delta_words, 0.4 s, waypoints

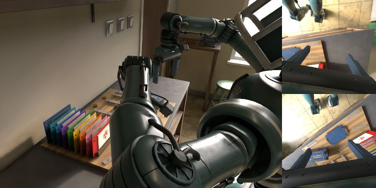R 110 319 766, 0 100 0, -70 0 -72, 110. L -1 380 445, 0 100 0, -70 0 -72, 110. Base. Camera 625, 2 47 88, 100 -4 0

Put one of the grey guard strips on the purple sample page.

R left 3 down 1 tipaway 0 L left 3 down 1 tipaway 0 B543543511
